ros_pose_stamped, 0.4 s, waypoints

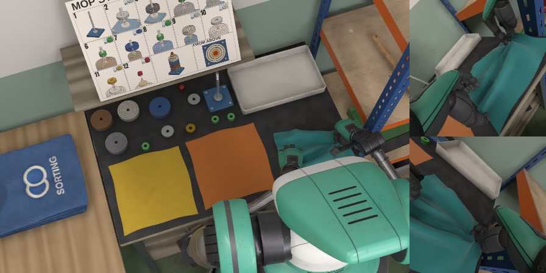R 412 -212 43, 0 0 -100, 98 20 0, 0, tips 11 46 121, 22 51 126, 4 58 125, -13 48 122, -28 49 109. L 345 -46 35, 9 -3 -100, -97 23 -10, 60, tips 15 -9 124, 21 -85 125, 4 -85 126, -12 -85 122, -28 -87 109. Base. Camera -261 254 1709, 41 -1 -91, -12 -99 -4
right_pose: {position: {x: 0.4120, y: -0.2120, z: 0.0429}, orientation: {x: -0.633, y: -0.774, z: -0.001, w: 0.000}}
right_gripper: {position: 0.0000}
right_thumb: {thumb_x: 0.0112, thumb_y: 0.0462, thumb_z: 0.1205}
right_index: {index_x: 0.0224, index_y: 0.0506, index_z: 0.1258}
right_middle: {middle_x: 0.0043, middle_y: 0.0578, middle_z: 0.1254}
right_ring: {ring_x: -0.0129, ring_y: 0.0475, ring_z: 0.1218}
right_little: {little_x: -0.0281, little_y: 0.0492, little_z: 0.1094}
left_pose: {position: {x: 0.3449, y: -0.0465, z: 0.0346}, orientation: {x: -0.618, y: 0.785, z: -0.040, w: 0.026}}
left_gripper: {position: 0.0602}
left_thumb: {thumb_x: 0.0149, thumb_y: -0.0094, thumb_z: 0.1242}
left_index: {index_x: 0.0212, index_y: -0.0846, index_z: 0.1254}
left_middle: {middle_x: 0.0042, middle_y: -0.0846, middle_z: 0.1255}
left_ring: {ring_x: -0.0125, ring_y: -0.0849, ring_z: 0.1220}
left_little: {little_x: -0.0275, little_y: -0.0869, little_z: 0.1091}
base: {forward: 0.0000, left: 0.0000, turn_left: 0.000}

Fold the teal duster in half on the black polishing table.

right_pose: {position: {x: 0.4121, y: -0.2120, z: 0.0429}, orientation: {x: -0.633, y: -0.774, z: -0.001, w: 0.000}}
right_gripper: {position: 0.0001}
right_thumb: {thumb_x: 0.0193, thumb_y: 0.0716, thumb_z: 0.1063}
right_index: {index_x: 0.0184, index_y: 0.0274, index_z: 0.1137}
right_middle: {middle_x: 0.0042, middle_y: 0.0469, middle_z: 0.1205}
right_ring: {ring_x: -0.0128, ring_y: 0.0477, ring_z: 0.1217}
right_little: {little_x: -0.0280, little_y: 0.0491, little_z: 0.1094}
left_pose: {position: {x: 0.3437, y: -0.0469, z: 0.0221}, orientation: {x: -0.618, y: 0.785, z: -0.040, w: 0.026}}
left_gripper: {position: 0.0605}
left_thumb: {thumb_x: 0.0147, thumb_y: -0.0093, thumb_z: 0.1246}
left_index: {index_x: 0.0219, index_y: -0.0844, index_z: 0.1246}
left_middle: {middle_x: 0.0042, middle_y: -0.0847, middle_z: 0.1255}
left_ring: {ring_x: -0.0125, ring_y: -0.0851, ring_z: 0.1220}
left_little: {little_x: -0.0274, little_y: -0.0870, little_z: 0.1091}
base: {forward: -0.0001, left: -0.0001, turn_left: 0.000}
